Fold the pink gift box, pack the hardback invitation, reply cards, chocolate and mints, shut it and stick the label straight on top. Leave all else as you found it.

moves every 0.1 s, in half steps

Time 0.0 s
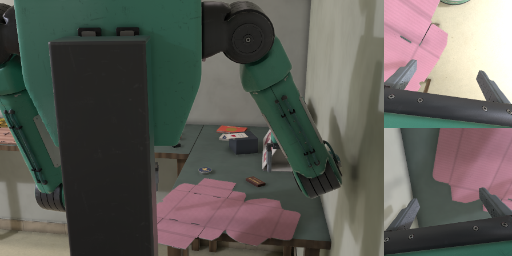C517 R576639584500600500400500499110e573603492 L454654579500600500400500499110e417613494

R499498497 L499498497
Le491500507
Le478500514
hold
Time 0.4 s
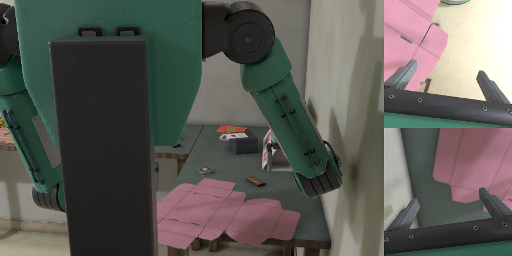C517 R576639584500600500400500499110e573603492 L454654579500600500400500499110e415613495

hold
hold
hold
B501501499
B503505495
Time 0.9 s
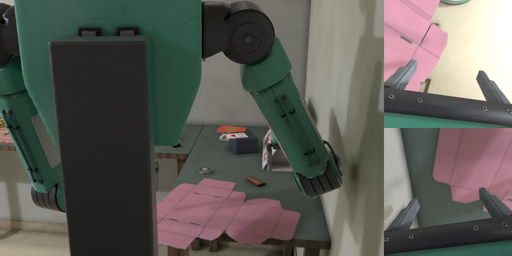C517 R576639584500600500400500499110e573603492 L454654579500600500400500499110e414613496

R496496499 B507511490
B511518485
B516524480
B519530475
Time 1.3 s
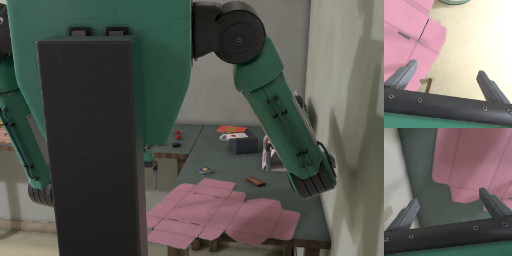C517 R575639583500600500400500503110e567603492 L452654584500600500400500503110e409613502

B523534470
B526539465
B530544461
B532548458
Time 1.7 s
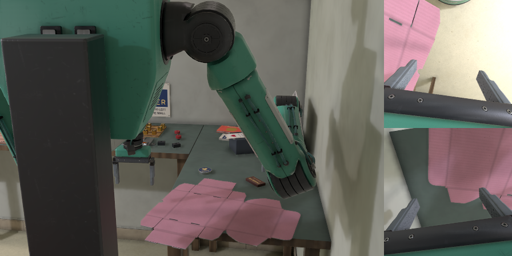C517 R571639582500600500401500512110e555603492 L449654595500600500401500513110e398613518

B535552454
B537555451
B540558449
B541560447
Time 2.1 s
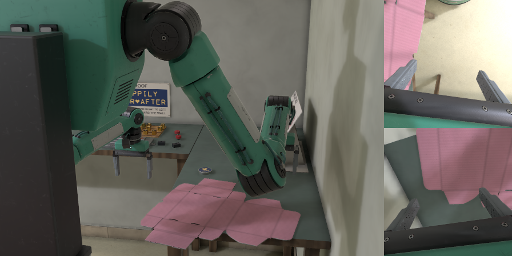C517 R565639582500600500403500526110e537603495 L446654611500600500403500526110e385613542

B542561446
B543561445
B544562445
B543563444
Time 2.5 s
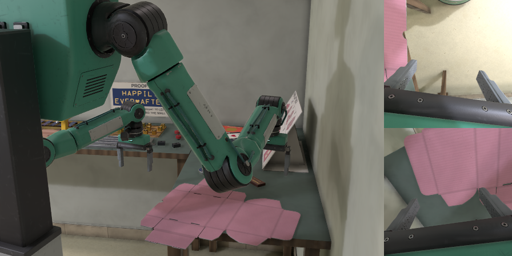C517 R559639582500600500409500541110e517603501 L446654630500600500409500541110e375613571

B542562445
B542560446
B540558448
B538556450
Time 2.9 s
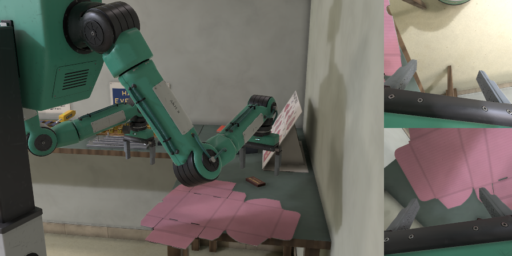C517 R553639583500600500416500555110e499603509 L449654648500600500416500555110e369613601

B536553453
B534550456
R498498499 B531545460
B528542463
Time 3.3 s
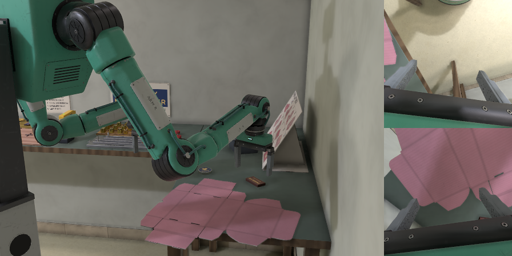C517 R548639585500600500424500565110e484603518 L453654663500600500424500565110e368613626

B524536468
B521532473
B517526478
B513520482
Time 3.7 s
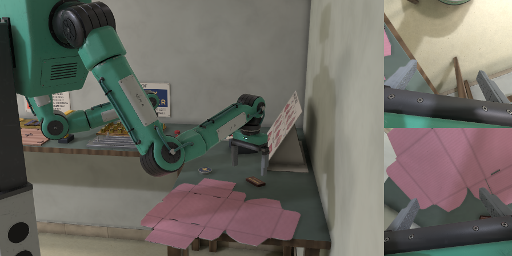C517 R545639587500600500430500571110e476603525 L457654672500600500430500571110e369613642

B509514487
B505508493
B502503496
B500503493
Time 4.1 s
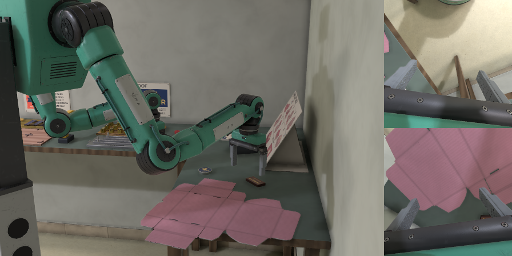C517 R544639587500600500432500573110e474603527 L458654674500600500432500573110e370614647

L498498499 B501507484
B502512474
B503516465
B504520457
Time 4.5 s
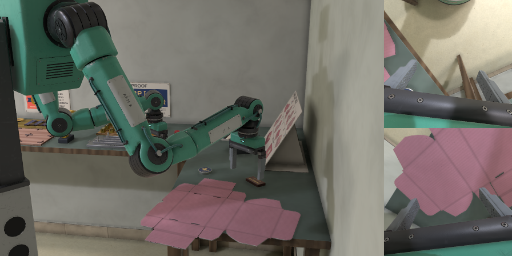C517 R542639578500600500437500577110e468603524 L462654672500600500437500577110e371613651

B505524449
B506527442
B507530434
B508533428
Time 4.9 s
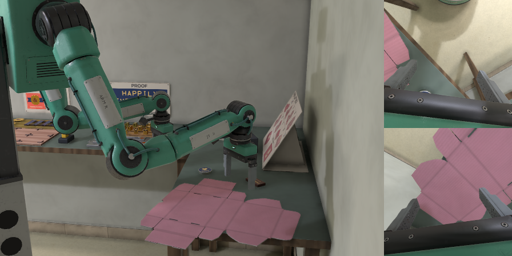C517 R533639560500600500450500587110e451603519 L470654665500600500450500587110e377613660

B508535424
B508537420
B509538417
B510539414
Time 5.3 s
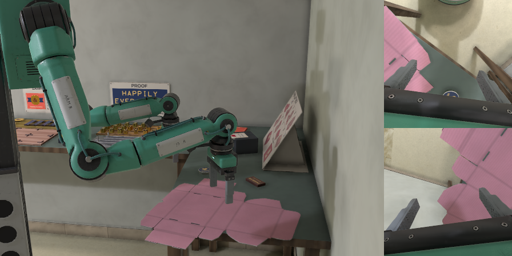C517 R516639538500600500471500596110e427603517 L478654655500600500471500596110e387613670

B510539414
B509539414
B509538416
B509538417
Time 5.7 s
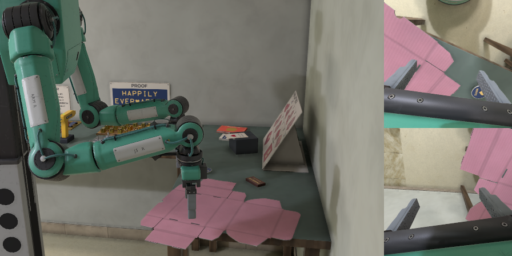C517 R493639519500600500496500600110e402603520 L485654641500600500496500600110e401613678

B509536421
B508534426
B507531431
B506529436
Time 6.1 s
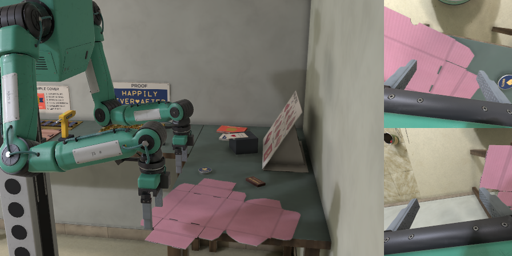C517 R472639508500600500515500599110e380603528 L488654630500600500515500599110e414613683

B506526444
B505523452
B504518460
B503514468
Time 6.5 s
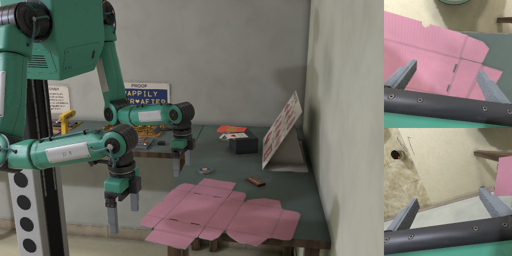C517 R453639502500600500532500595110e367603536 L489654619500600500532500595110e423613684

B502510477
B501506487
hold
hold
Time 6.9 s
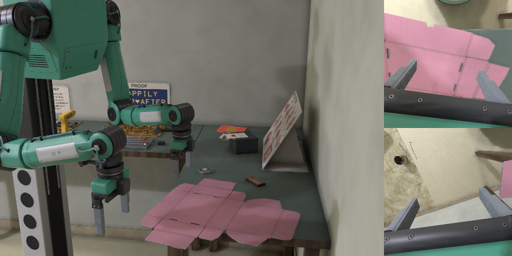C517 R447639501500600500536500593110e363603538 L489654616500600500536500593110e426613684

hold
hold
R499496504
Re505508498 L499496504e503508497
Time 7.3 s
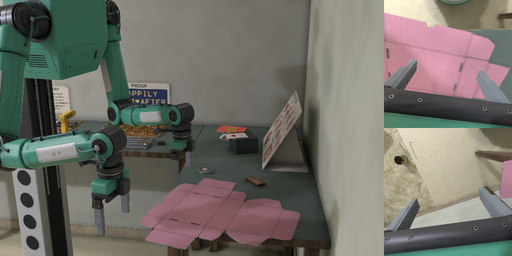C517 R447639501500600500536500593110e364603538 L489654616500600500536500593110e426613684

Re506516494 Le504518495
R499496502e507524492 Le506526494
Re508526490 Le509530493
Re510530489 Le510534491
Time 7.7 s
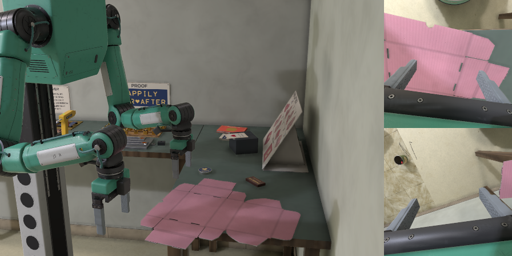C517 R447639501500600500536500593110e364607537 L489654616500600500536500593110e426618684

Re510534489 Le510536491
Re512534489 Le510536489
Re512532489 Le510536489
Re510530489 Le510534489
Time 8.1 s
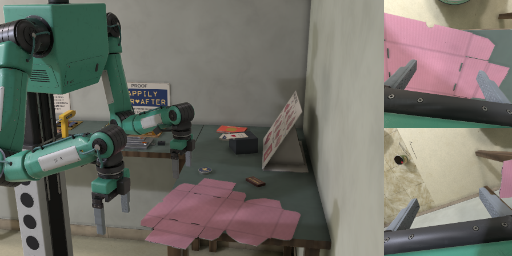C517 R447639501500600500536500593110e366614535 L489654616500600500536500593110e428626682

R499498502e510526491 L497500503e510530491
Re511520493 Le507522492
Re508514494 L499500502e506516494
R499498504 Le506508496
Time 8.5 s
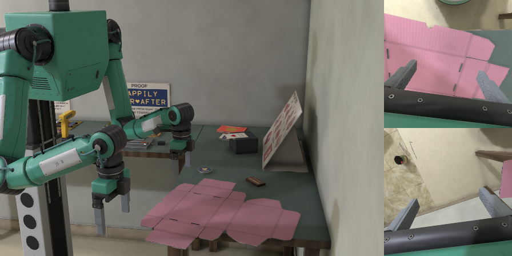C517 R447639501500600500536500593110e367619533 L489654616500600500536500593110e429631681

hold
hold
hold
R513500507472486501460e481480470 L542502544498518480460
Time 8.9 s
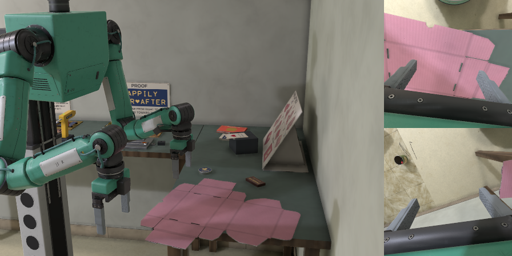C517 R448639501500600499535501594110e367619533 L489654617501600499537500593110e429632681

R528500512446472502460e472470458 L585500585496536458460
R535498521434464500460 L606490609498548446464
R539494528436460496460 L601476605501556443500
R538496530438454495460 L590466589507562443500
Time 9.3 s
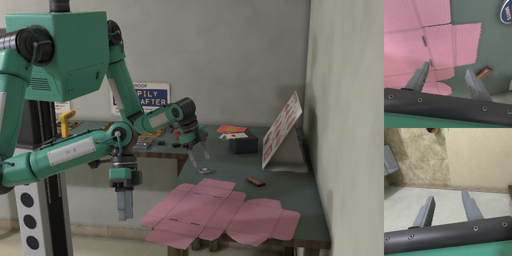C517 R455638505507589455511544589038e362615527 L511651638537593492564481574066e436633707

R540496531439450493460e483496494 L575458569510568442500
R542496536439448493471e483500500 L561454549514572441500
R543496541441446492500 L548458534518574443500
R542494542443446493500 L536464517519574445500
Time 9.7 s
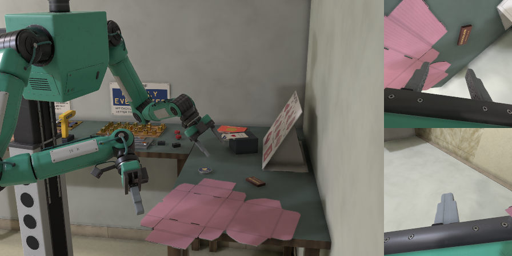C517 R464638512533562429484578561000e358613525 L523643647563573474577445532066e444626737

R542496542443444495500 L527474503521574446500
R540494544443444495500 L520482492521574446500
R537494545442442497500 L514488486522574444500
R533490545441442498500 L512494483522574442500
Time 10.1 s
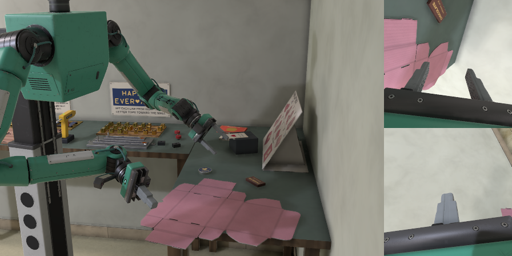C517 R473637522564531429471594514000e354610522 L527639645568552449553416484066e450613757

R530488549441442498500 L510498484521572440500
R525488549439442500500 L508498488522570438500
R521486548436444501500 L506496494523570436500
R516486546435446503500e500460464 L507490498523568434500
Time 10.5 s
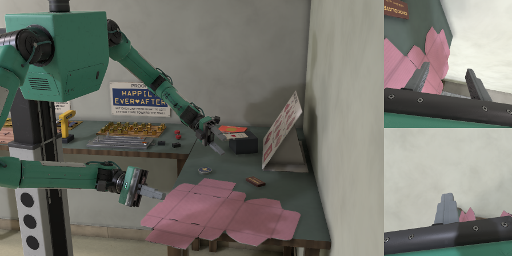C517 R478635532588504453475588461000e352604517 L529639643555535424496410456066e458600767

R512486544434446502500e503454461 L506488502525568430500
R507484541431446503500 L500486506525566428500
R502484537429448503500 L499482510527566429500
R498484531427450502500 L495482513529566430500
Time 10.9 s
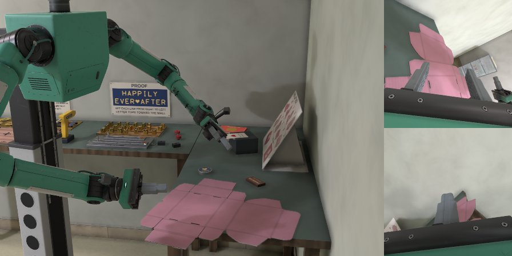C517 R480633540599492490496557418000e352594509 L529636645530528409434437459066e467589770

R497482527423450503500 L496482518529566430500
R495482521421452502500 L494488517531566430500
R493480519419454501500 L494492517532564433500
R493482519416456502500 L495496513534564434500
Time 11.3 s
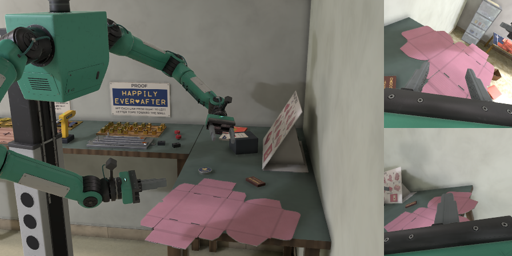C517 R479630545596500526526503404000e352582501 L528635649503541409401486490066e475578770

R494486523415456502500 L498502512534564434500
R497496533413458501500e524444474 L499508502535566436500
R498508542413460501500e533454480 L500514494536566439500
R499524557414460504500 L498522480535566442500
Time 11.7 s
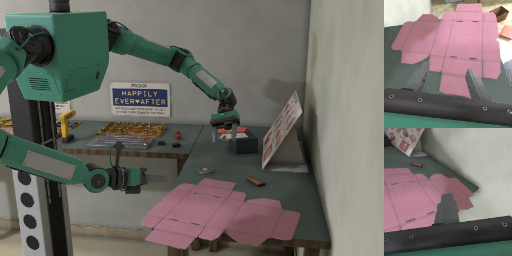C517 R478631552585525546552450431000e356571496 L529637649487564425412527538066e483571764

R499540570413460506500 L496532469536568447500
R495556585415460506500 L488542451537570449500
R488568593416458509500e573526511 L483548435536572453500
R479574596419456512500 L469556419536574458500
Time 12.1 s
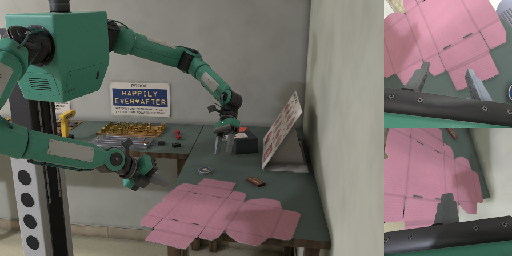C517 R477643569569558543568427488000e367573497 L526646638481586452456536582066e494570747

R468576597419452512500 L460560408537574460500
R456572588421450513500 L448560401536572464500e541502336
R447566577421448513500 L441558397537572466500e528498325
R444556563422448511500 L437550395538572465500
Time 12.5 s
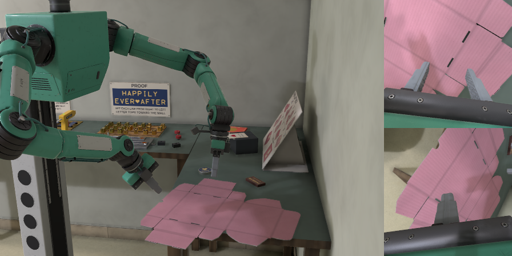C517 R469658586551582525566444551000e386579502 L516659617489598486513516598066e503570715

R442546552422446511500 L438542400533568465500
R442530537422444511500e612504550 L459522437521542478500
R447518524427446508500e611492552 L482506479
R468506512452466504500
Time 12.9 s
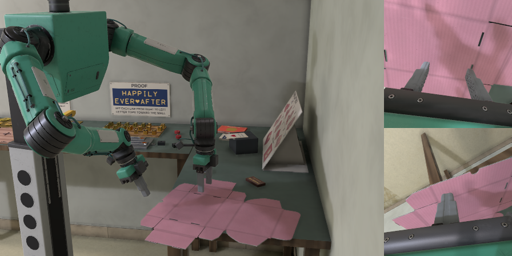C517 R458664593542591496539486591000e408581512 L509663605500600501538499592066e502570691

R489502507480488503500
L499498502500500500500
hold
L498498499
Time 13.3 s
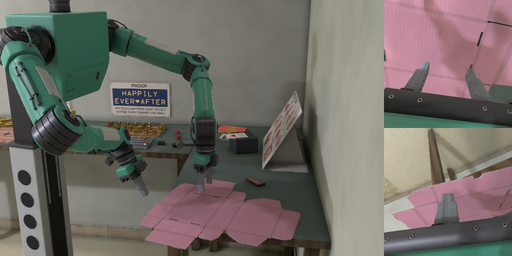C517 R458664593541591493538490592000e412581514 L510663606500600501538499592066e502570691

hold
hold
R497498503 L499498504
R497498503 L496496505
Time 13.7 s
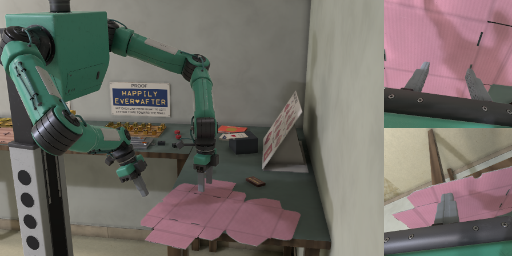C517 R457664593541591493538490592000e412581514 L510663606500600500538500592066e502570691

R497498503
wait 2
L499498502
hold
Re501502498 Le500504500
